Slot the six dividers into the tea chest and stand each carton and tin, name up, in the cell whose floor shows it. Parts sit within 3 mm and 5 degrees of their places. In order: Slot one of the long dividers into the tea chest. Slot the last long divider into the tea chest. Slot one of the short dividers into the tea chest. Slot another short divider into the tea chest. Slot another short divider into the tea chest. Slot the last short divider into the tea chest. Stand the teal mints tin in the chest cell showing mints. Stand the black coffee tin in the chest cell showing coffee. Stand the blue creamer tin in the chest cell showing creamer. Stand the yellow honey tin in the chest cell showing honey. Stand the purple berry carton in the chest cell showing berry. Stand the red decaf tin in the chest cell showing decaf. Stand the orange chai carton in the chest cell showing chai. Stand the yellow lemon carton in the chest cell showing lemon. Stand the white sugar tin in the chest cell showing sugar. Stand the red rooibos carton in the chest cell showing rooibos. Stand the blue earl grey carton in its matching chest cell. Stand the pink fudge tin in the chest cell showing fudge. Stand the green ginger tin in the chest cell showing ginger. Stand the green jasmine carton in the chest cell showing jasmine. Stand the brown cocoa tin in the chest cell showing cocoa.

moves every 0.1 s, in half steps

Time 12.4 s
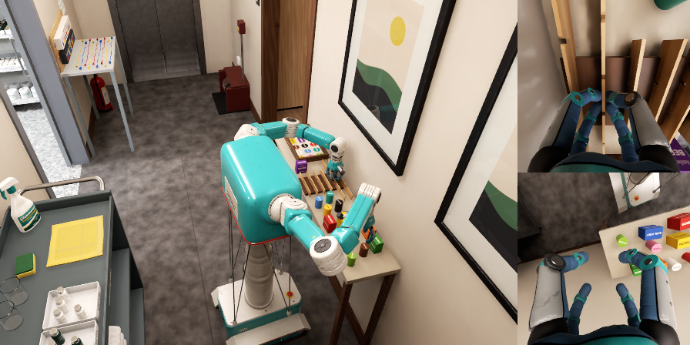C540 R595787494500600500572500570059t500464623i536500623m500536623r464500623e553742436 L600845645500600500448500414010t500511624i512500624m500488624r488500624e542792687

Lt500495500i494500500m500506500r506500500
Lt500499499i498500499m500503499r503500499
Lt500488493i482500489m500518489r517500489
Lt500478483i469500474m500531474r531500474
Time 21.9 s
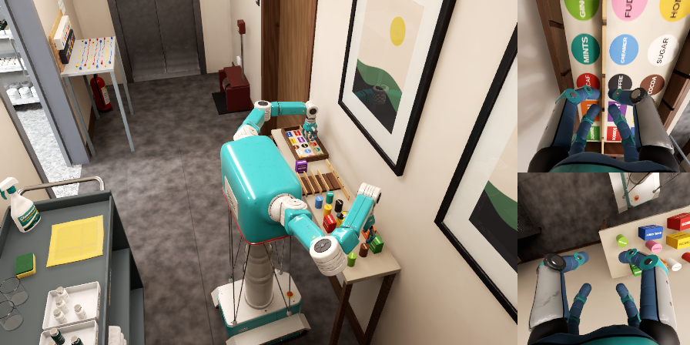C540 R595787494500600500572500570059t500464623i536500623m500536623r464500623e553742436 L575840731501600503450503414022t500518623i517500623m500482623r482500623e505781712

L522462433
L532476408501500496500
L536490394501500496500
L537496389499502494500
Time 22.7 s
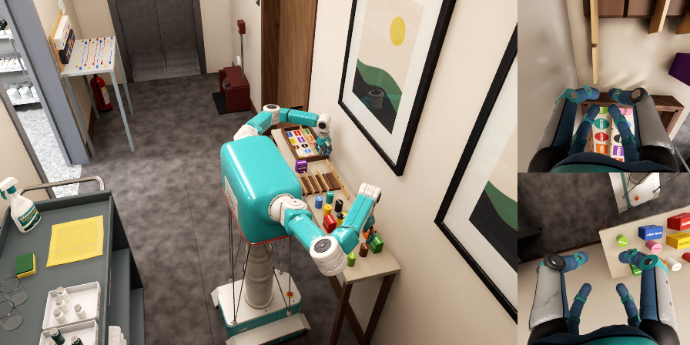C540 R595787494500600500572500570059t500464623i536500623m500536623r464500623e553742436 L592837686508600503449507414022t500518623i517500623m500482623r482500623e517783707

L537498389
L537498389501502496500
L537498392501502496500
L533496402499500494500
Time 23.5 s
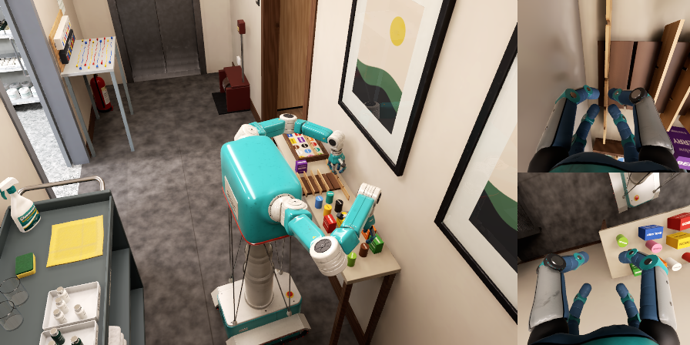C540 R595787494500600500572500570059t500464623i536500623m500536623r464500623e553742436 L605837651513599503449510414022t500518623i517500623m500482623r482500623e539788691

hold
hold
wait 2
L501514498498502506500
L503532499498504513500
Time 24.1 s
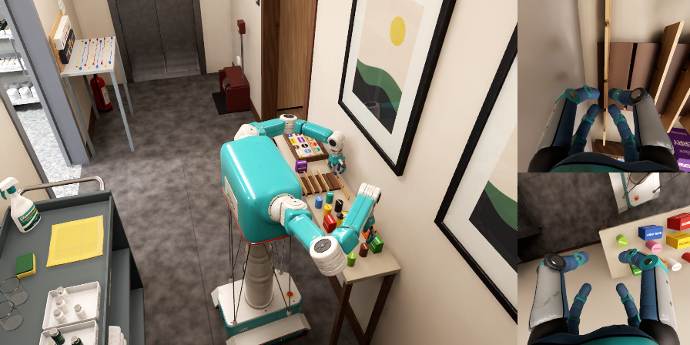C540 R595787494500600500572500570059t500464623i536500623m500536623r464500623e553742436 L605839651512599503449508415022t500518623i517500623m500482623r482500623e539789690

L503536499498502511500
L500528500t500497500i497500500m500504500r503500500
L497516501t500496500i496500500r504500500
Li496500500m500505500r504500500
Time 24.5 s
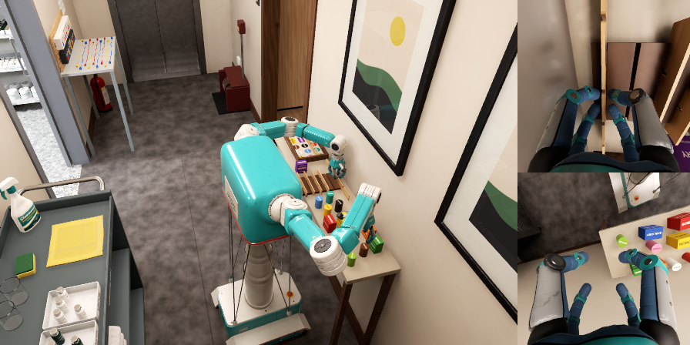C540 R595787494500600500572500570059t500464623i536500623m500536623r464500623e553742436 L605846651507600501448505415017t500515623i516500623m500484623r484500623e540792688

Lt500496500i495500500m500505500r504500500
Lt500496500i495500500m500505500r504500500
Lt500496500i495500500m500505500r505500500
Lt500496500i495500500m500505500r505500500
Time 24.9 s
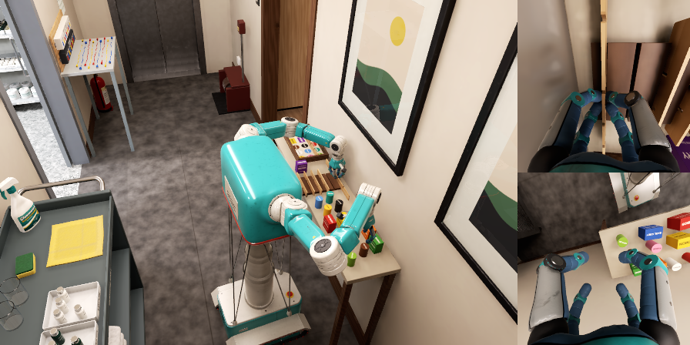C540 R595787494500600500572500570059t500464623i536500623m500536623r464500623e553742436 L605846651507600501448505415008t500511623i511500624m500489624r488500623e540792688

Lt500501500i499500500m500501500r505500500
Lt500494497i490500495m500510494r509500495
Lt500483489i475500482m500525482r524500483
Lt500474480i465500467m500535467r534500468
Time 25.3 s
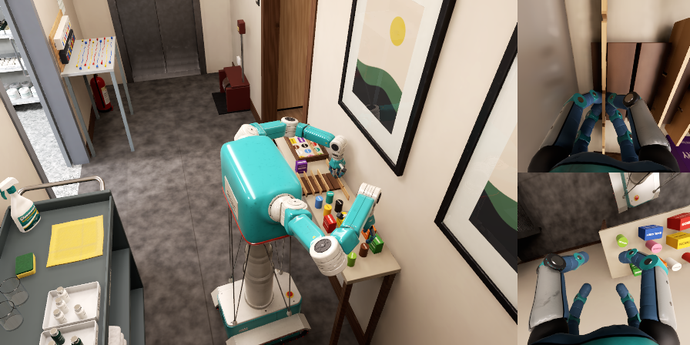C540 R595787494500600500572500570059t500464623i536500623m500536623r464500623e553742436 L605846651507600502448505415003t500509622i508500622m500492622r491500623e540792688

Lt500474479i464500465m500536465r535500466
Lr535500466
Lt500476481
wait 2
L498480499
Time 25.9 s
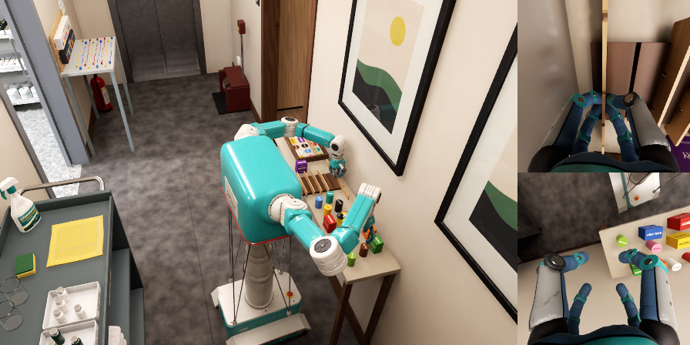C540 R595787494500600500572500570059t500464623i536500623m500536623r464500623e553742436 L605846651507600502448505415002t500508621i508500622m500492622r491500622e540792688

L496458499
L485430504500498500500
L472412510500492500500
L454420517497466501500e473476532
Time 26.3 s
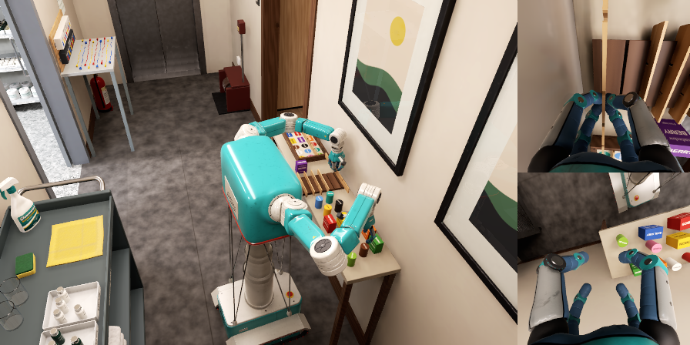C540 R595787494500600500572500570059t500464623i536500623m500536623r464500623e553742436 L602832652507600502450505413002t500508621i508500622m500492622r491500622e539785692

L438446523496440502500
L429472526496428502500
L423486527494426501500
L423494532494428501500
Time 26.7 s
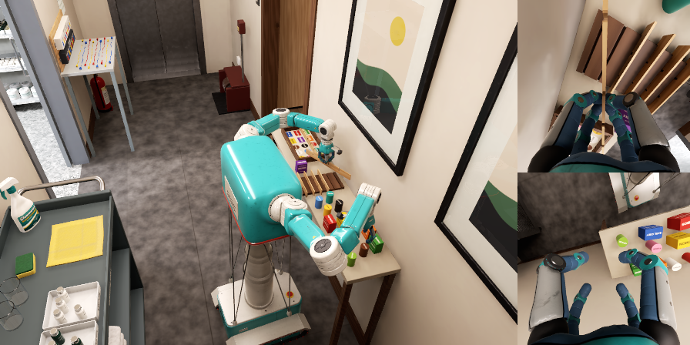C540 R595787494500600500572500570059t500464623i536500623m500536623r464500623e553742436 L587825657506600502498502400002t500508621i507500622m500492622r491500622e529784701

L423496535493428503500
L427498540496426502500r535500465
L432500546496426502500
L439498553496426502500
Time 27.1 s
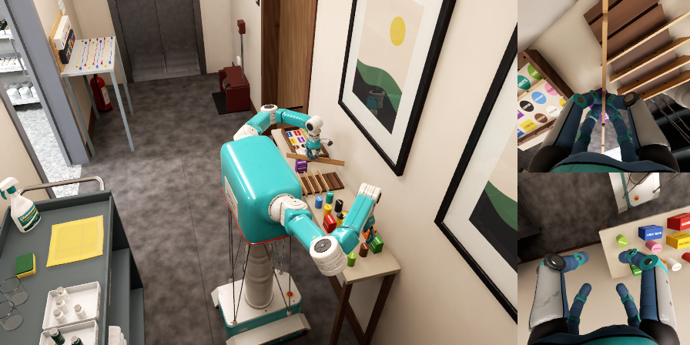C540 R595787494500600500572500570059t500464623i536500623m500536623r464500623e553742436 L571825666505600501551499414002t500508621i507500622m500492622r491500622e513784709

L443498558496426502500
L449498564496428502500
L454498568497428501500
L457498570497428501500
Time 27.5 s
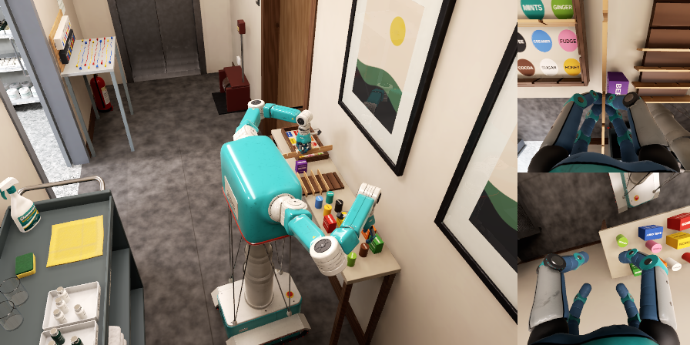C540 R595787494500600500572500570059t500464623i536500623m500536623r464500623e553742436 L560825680503600501589498454002t500508621i507500622m500492622r491500622e495779714

L461498571496428502500
L466498574498428503500
L471498577499428502500
L482498580499428502500
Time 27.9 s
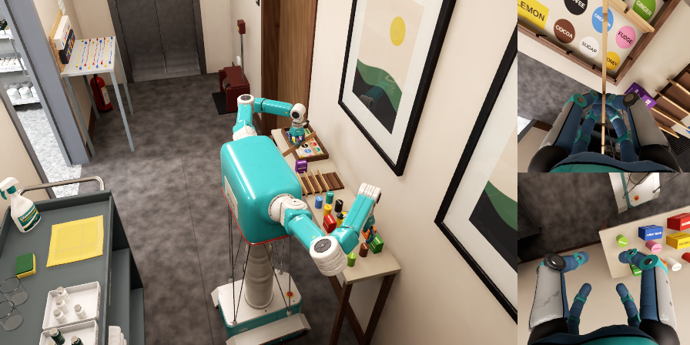C540 R595787494500600500572500570059t500464623i536500623m500536623r464500623e553742436 L552825696502600501600498508002t500508621i507500622m500492622r491500622e482772715

L492498579499428502500
L509498579499428502500
L522498578500428500500
L532502573500428500500
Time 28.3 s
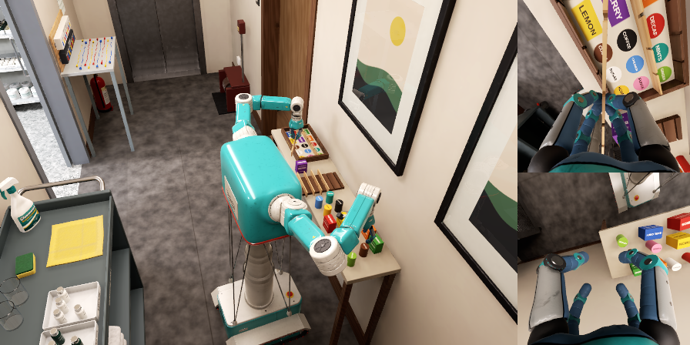C540 R595787494500600500572500570059t500464623i536500623m500536623r464500623e553742436 L553825714501600501580499560002t500508621i507500622m500492622r491500622e481772715

L536510568499432502500t500477482r535500464
L534530560499450502500
L528546551502474501500
L516542530503490499500
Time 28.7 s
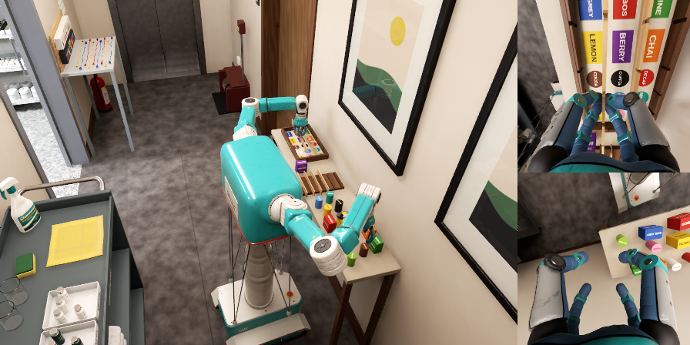C540 R595787494500600500572500570059t500464623i536500623m500536623r464500623e553742436 L560831728499600500552500585002t500508621i507500622m500492622r491500622e490778715

L505530511
L502516501
L500504500
hold
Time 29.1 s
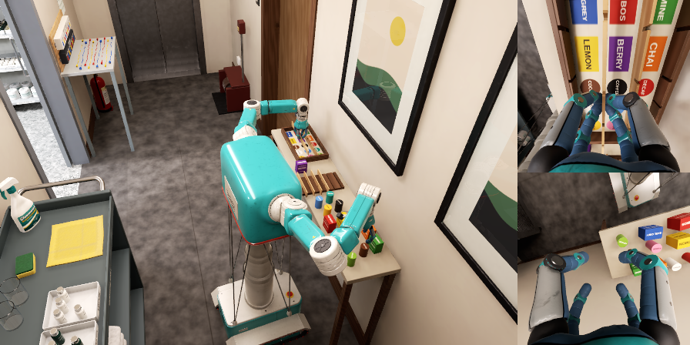C540 R595787494500600500572500570059t500464623i536500623m500536623r464500623e553742436 L561836729499600501552499586002t500508621i507500622m500492622r491500622e491781715

L498496499
hold
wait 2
L500496500500498500500
L501496498501498503500i465500466m500535466r536500463
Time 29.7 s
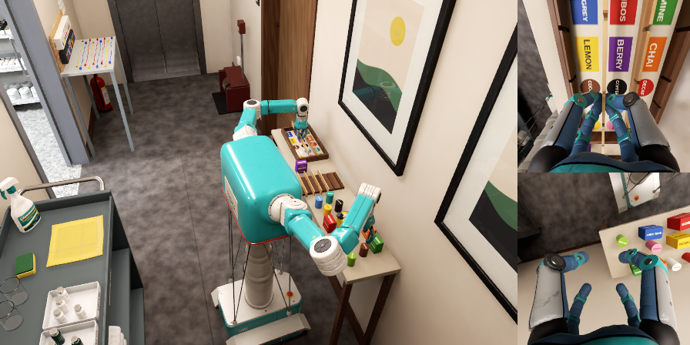C540 R595787494500600500572500570059t500464623i536500623m500536623r464500623e553742436 L561836729499600501551499586002t500508621i507500622m500492622r491500622e491780715

L502498497499498504500
L502498497501498506500
L501498498
L501500498
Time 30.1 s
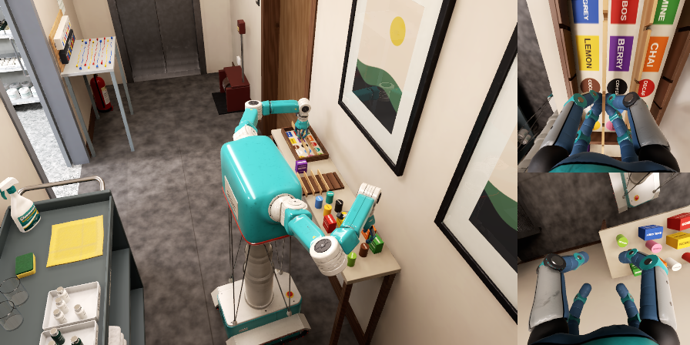C540 R595787494500600500572500570059t500464623i536500623m500536623r464500623e553742436 L562836729496600502550500587002t500508621i507500622m500492622r491500622e493781714

L498502499500498500500
L498504499
L498504499
L498502499
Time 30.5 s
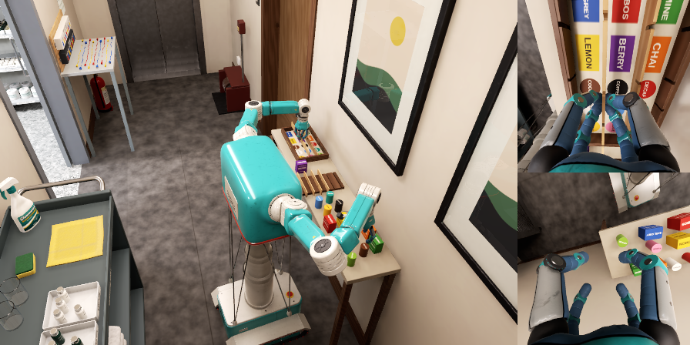C540 R595787494500600500572500570059t500464623i536500623m500536623r464500623e553742436 L562837728496600502549500587002t500508621i507500622m500492622r491500622e493781714

L496500499500502500500
L496500499
L496500499
L497500498
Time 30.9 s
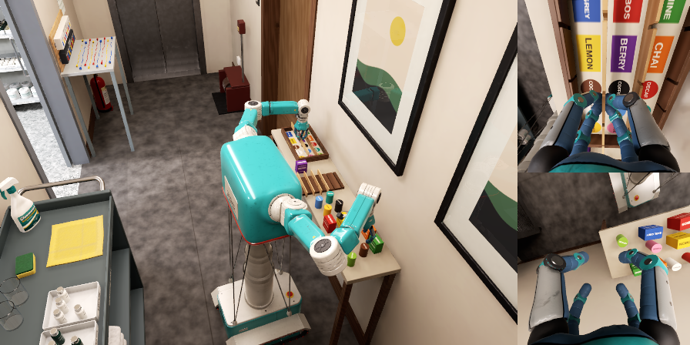C540 R595787494500600500572500570059t500464623i536500623m500536623r464500623e553742436 L561838728496600502550500587002t500508621i508500622m500492622r491500622e492782714

L499500497
L499502497
L499504497
L499504497
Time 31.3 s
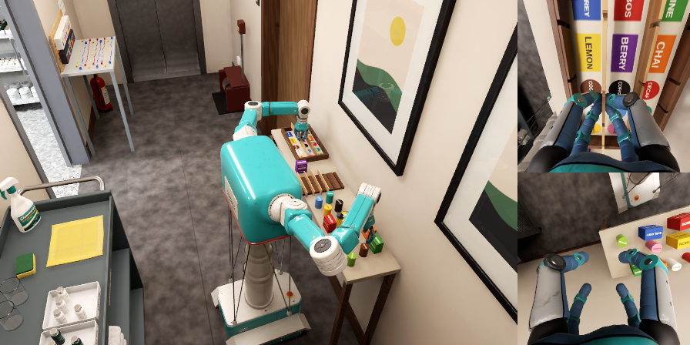C540 R595787494500600500572500570059t500464623i536500623m500536623r464500623e553742436 L561839728496600502550500587002t500508621i508500622m500492622r491500622e492782714

L501502498
Li465499467r536499462
L503500499
L503500499500502500500
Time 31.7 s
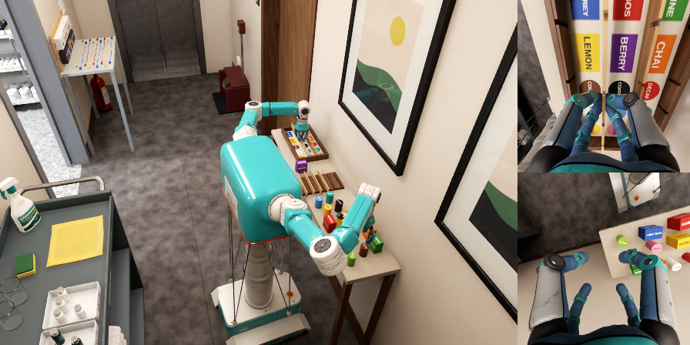C540 R595787494500600500572500570059t500464623i536500623m500536623r464500623e553742436 L562839728496600502550501586002t500508621i507500622m500492622r491500622e493782714

L503500499
L503500499501502498500
L503502499
L503504499498500499500
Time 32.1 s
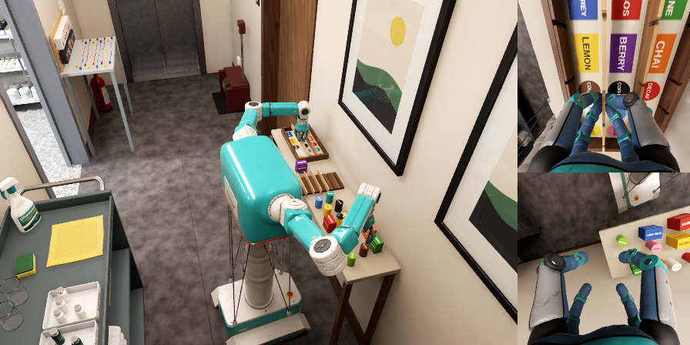C540 R595787494500600500572500570059t500464623i536500623m500536623r464500623e553742436 L562840728496600502551500586002t500508621i508500622m500492622r491500622e493783714

L500508500
L498508499497498498500
L498508499
L498506499498500499500
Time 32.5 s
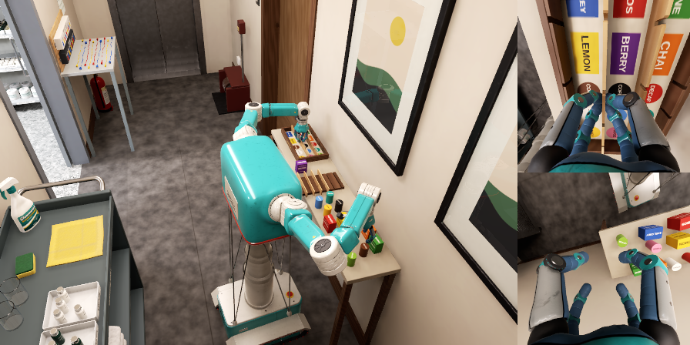C540 R595787494500600500572500570059t500464623i536500623m500536623r464500623e553742436 L562842728497600500550502587002t500508621i507500622m500492622r491500622e493784714

L498508499
L500508500
L500508500
L498506499
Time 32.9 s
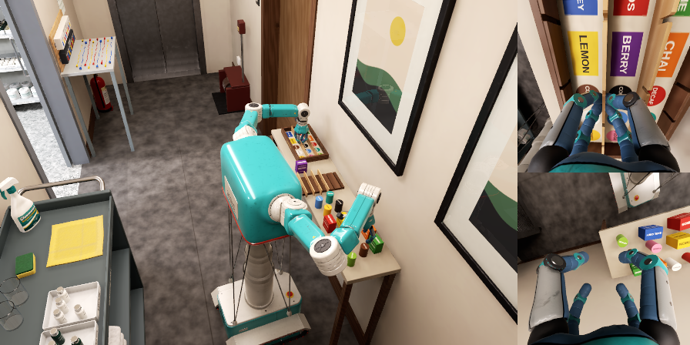C540 R595787494500600500572500570059t500464623i536500623m500536623r464500623e553742436 L562844728497600500550502586002t500508621i507500622m500492622r491500622e493785714

L500506500t500478483i465499467m500535467r536499461
L500502500
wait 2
Lt500488493i480499486m500521486r523499484
Lt500499500i499500500m500501500r501500500
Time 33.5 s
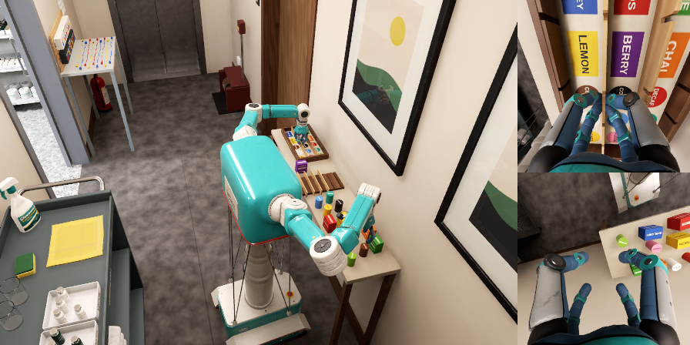C540 R595787494500600500572500570059t500464623i536500623m500536623r464500623e553742436 L562845728497600500550502586002t500508621i508500622m500492622r491500622e493785714

Lt500501500i501500500m500499500r498500500
Lt500502500i502500500m500497500r497500500
Lt500503499i503500499m500497499r497500499
Lt500506500i507500500m500493500r494500500
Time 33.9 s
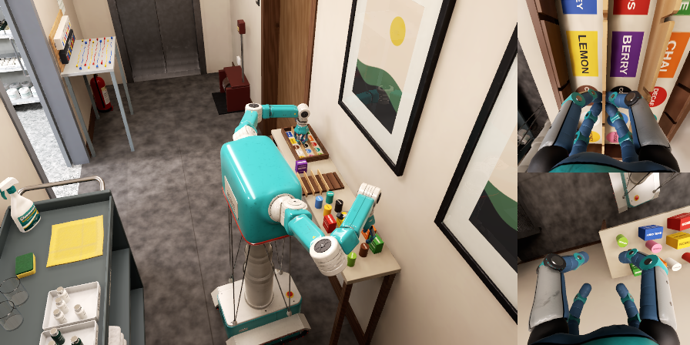C540 R595787494500600500572500570059t500464623i536500623m500536623r464500623e553742436 L562845728497600500550502586009t500511622i511500622m500489623r488500622e493785714

Lt500508500i508500500m500492500r493500500
Lt500506501m500494501r495500501
Lt500502501i503500501
hold
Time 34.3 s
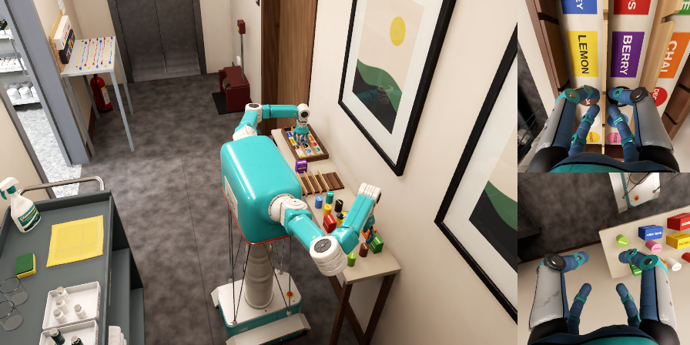C540 R595787494500600500572500570059t500464623i536500623m500536623r464500623e553742436 L562845728497600500550502586023t500518623i518500623m500482623r482500623e493785714

L498488499
L498472499
L498448489500506500500
L498422472500518500500
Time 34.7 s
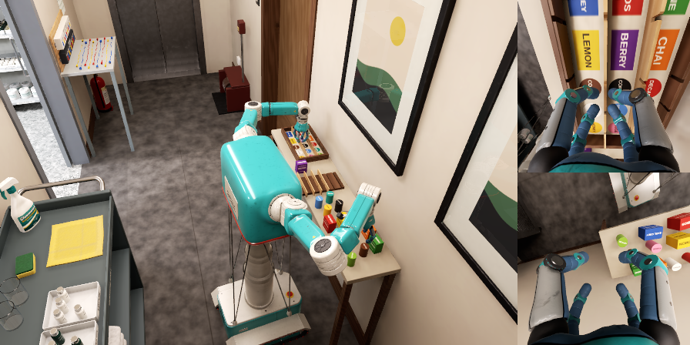C540 R595787494500600500572500570059t500464623i536500623m500536623r464500623e553742436 L562837726497600500553502585022t500518623i518500623m500482623r482500623e492782714

L497420444498534499500
L494440413498548499500
L491464392498556499500
L491484382498560499500
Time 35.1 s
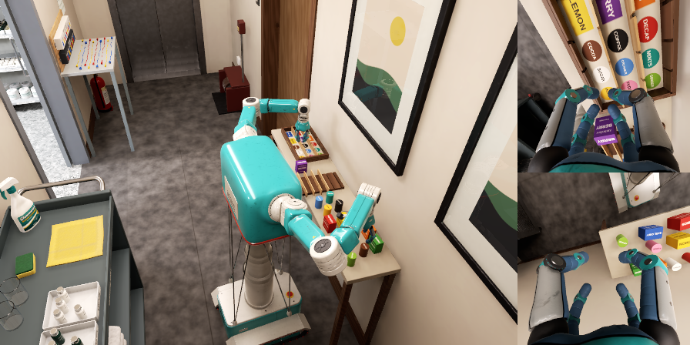C540 R595787494500600500572500570059t500464623i536500623m500536623r464500623e553742436 L560826707498600500581502559022t500518623i518500623m500482623r482500623e490777715

L491496378499560497500
L493498379498558499500
L492498381498558499500
L492498381498558499500
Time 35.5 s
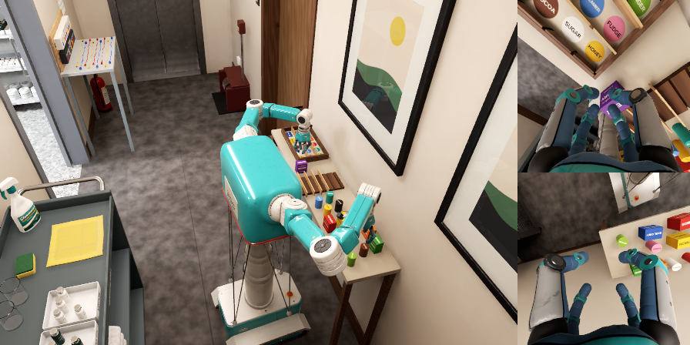C540 R595787494500600500572500570059t500464623i536500623m500536623r464500623e553742436 L559826680499600500598501518022t500518623i518500623m500482623r482500623e495780714

L492498381498558499500
L492498381498558499500
L493500379498558499500e581516473
L493504379501558498500e591506466
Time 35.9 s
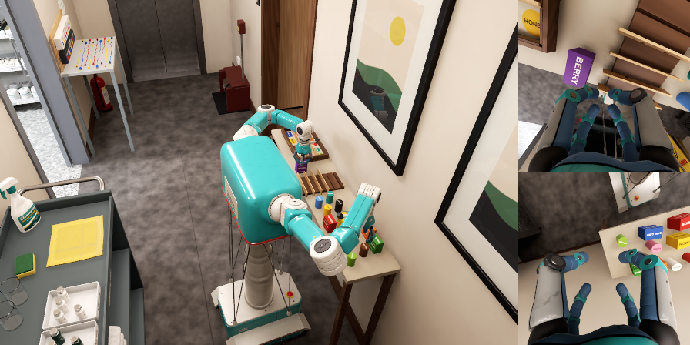C540 R595787494500600500572500570059t500464623i536500623m500536623r464500623e553742436 L558827653499600500596501473022t500518623i518500623m500482623r482500623e511785710

L493518393501552498500e581524459
L494538416498542499500e559540460
L496546446498528499500
L496538473
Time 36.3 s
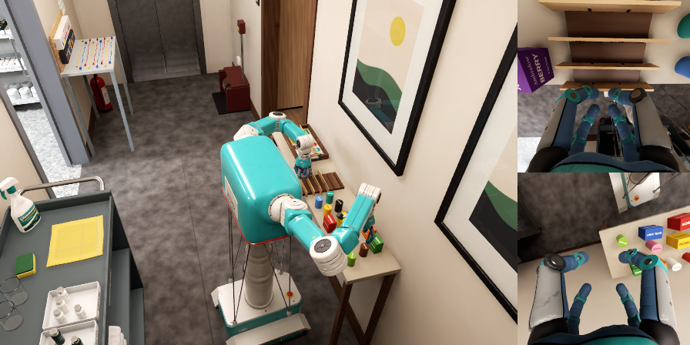C540 R595787494500600500572500570059t500464623i536500623m500536623r464500623e553742436 L557835637500600500585500447022t500518623i518500623m500482623r482500623e525791701

L498522492
hold
L499500502
L499498502500500500500
hold
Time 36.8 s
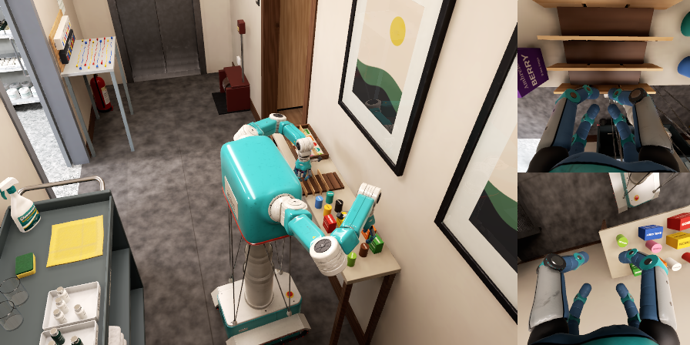C540 R595787494500600500572500570059t500464623i536500623m500536623r464500623e553742436 L557837637500600500585500448022t500518623i518500623m500482623r482500623e525793701

L498498499
hold
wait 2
L499516497
L499532494
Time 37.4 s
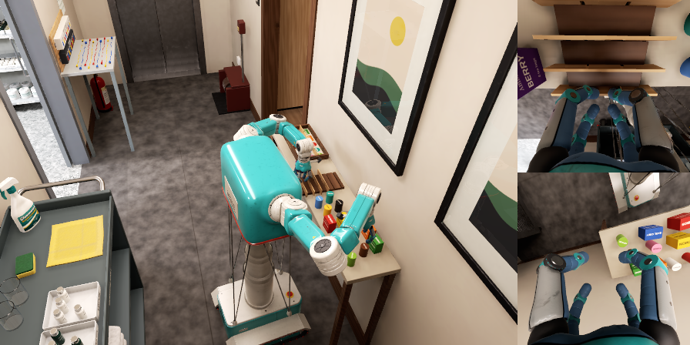C540 R595787494500600500572500570059t500464623i536500623m500536623r464500623e553742436 L557840637500600500585500448022t500518623i518500623m500482623r482500623e525794700

L498536496
L498530499t500496500i495500500m500504500r504500500
L500516500m500505500r505500500
L500504500t500495500i494500500m500505500r505500500
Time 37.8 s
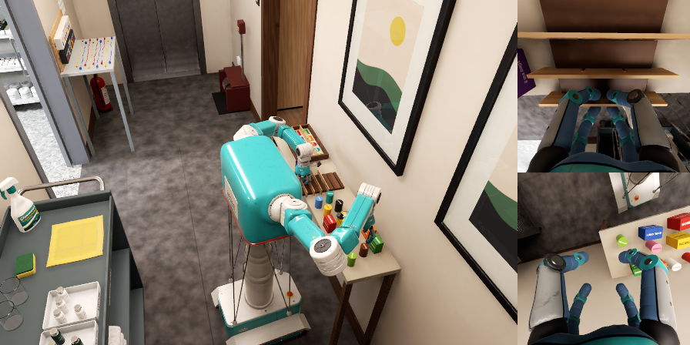C540 R595787494500600500572500570059t500464623i536500623m500536623r464500623e553742436 L557846636500600500585500448016t500514623i514500624m500485623r485500623e523798700

Lt500495500i494500500m500506500r505500500
Lt500495500i494500500m500506500r505500500
Lt500495500i494500500m500506500r506500500
Lt500498500i498500499m500502499r503500499
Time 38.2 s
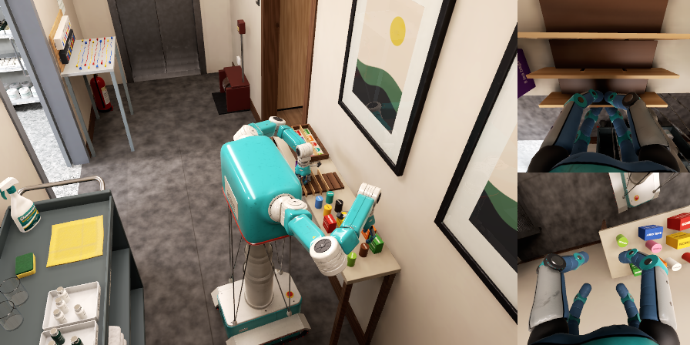C540 R595787494500600500572500570059t500464623i536500623m500536623r464500623e553742436 L557846636500600500585500448007t500510624i510500625m500489624r489500624e523798700

Lt500489493i482500488m500517489r517500489
Lt500479485i469500474m500531475r530500475
Lt500473477i462500462m500537463r537500463
Lt500475479i464500464m500536465r535500466
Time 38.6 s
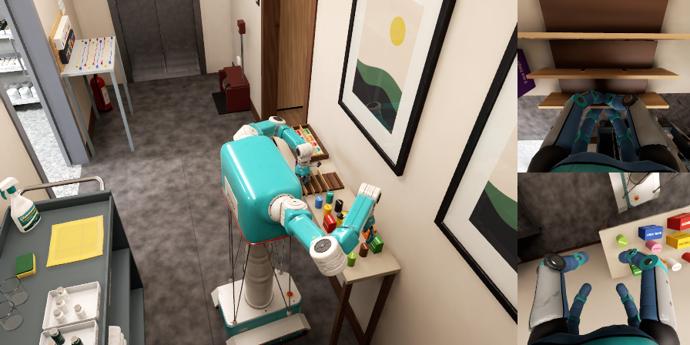C540 R595787494500600500572500570059t500464623i536500623m500536623r464500623e553742436 L557846636500600500585500448002t500507622i508500623m500492622r492500622e523798700

hold
Lr535500466
Lt500476480
hold
L498494499
L500480500
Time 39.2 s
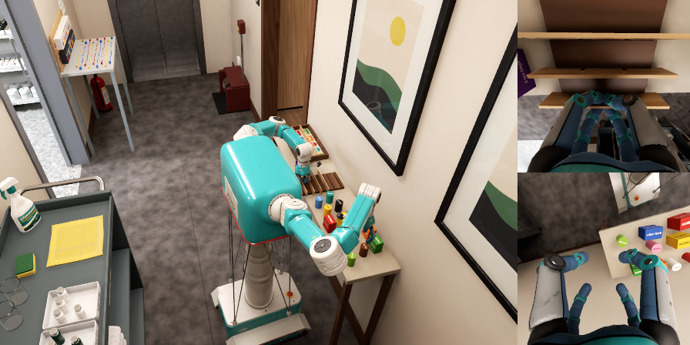C540 R595787494500600500572500570059t500464623i536500623m500536623r464500623e553742436 L557845636500600500585500447002t500507621i508500622m500492622r492500622e523798700

L499462504
L500434524500488500500
L501414549499476502500
L502430582499464502500
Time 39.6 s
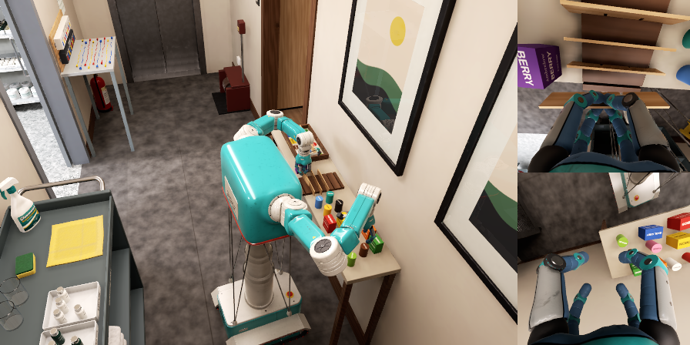C540 R595787494500600500572500570059t500464623i536500623m500536623r464500623e553742436 L557831644500600500591500458002t500507621i508500622m500492622r492500622e522790704

L505458610500454500500
L505482624502450501500
L507494628501452503500
L507498628500452500500
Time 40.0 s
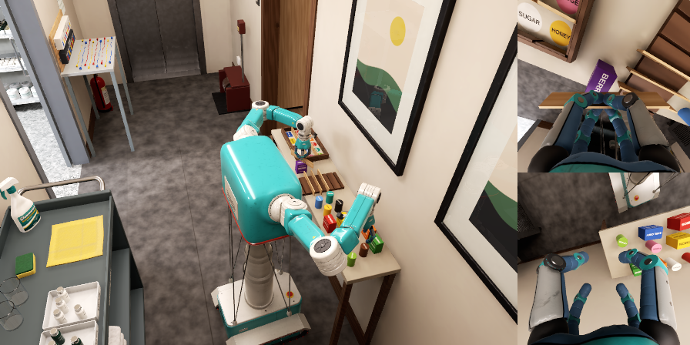C540 R595787494500600500572500570059t500464623i536500623m500536623r464500623e553742436 L559827671499600499600501495002t500507621i508500622m500492622r492500622e503781713

L508498627500450500500
L507498628502450501500
L507498628502450501500
L507498628500452500500
